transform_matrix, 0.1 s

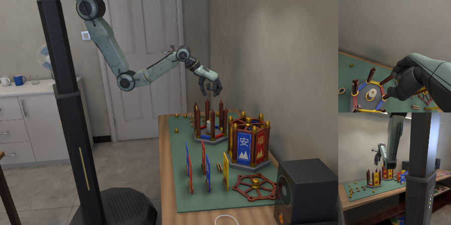R 581 -305 292, 8 10 -99, 80 -60 1, 34, tips 19 29 148, 31 83 150, 9 83 149, -13 48 80. Base. Camera -174 -1520 774, 36 85 -38, 91 -41 -7
matrix: 0.599 0.796 0.081 0.581 0.790 -0.605 0.096 -0.305 0.126 0.006 -0.992 0.292; gripper: 0.034; thumb: 0.019 0.029 0.148; index: 0.031 0.083 0.150; middle: 0.009 0.083 0.149; ring: -0.013 0.048 0.080
base: 0.000 0.000 0.000

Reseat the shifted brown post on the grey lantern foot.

matrix: 0.712 0.698 0.076 0.608 0.689 -0.715 0.117 -0.338 0.136 -0.031 -0.990 0.274; thumb: 0.019 0.030 0.149
